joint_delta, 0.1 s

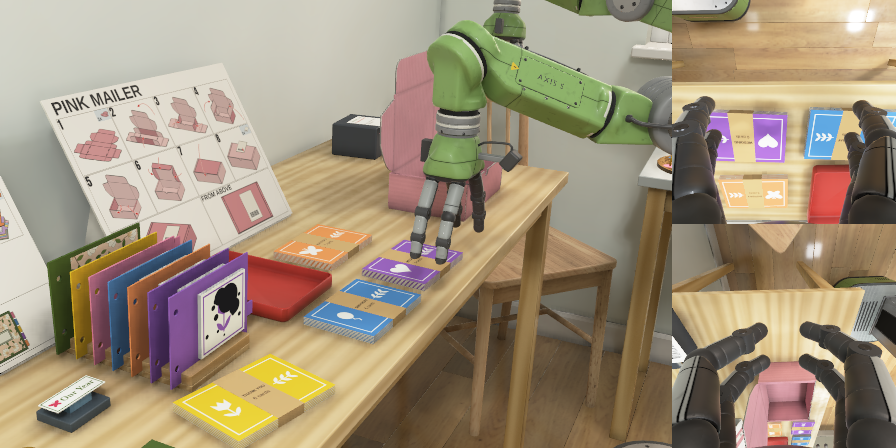R joints 20 30 60 15 134 140 -72, 593 -359 962, -2 17 -99, -100 0 2, 30, tips 19 -23 146, 18 23 147, -18 23 147, -18 -23 147. L joints 30 -14 68 57 56 -143 -66, 439 396 871, 0 1 -100, 4 100 1, 126, tips 18 74 147, 18 -74 147, -18 -74 146, -18 74 147. Torso joints 692. Base. Camera 101 1443 1278, 42 -84 -34, -89 -45 2

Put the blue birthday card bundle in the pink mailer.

R498500500500499500500501t500500500i500500500m500500500r500500500 L501502501495503497501500t500500501i500500500m500500500r500500500 B524540498
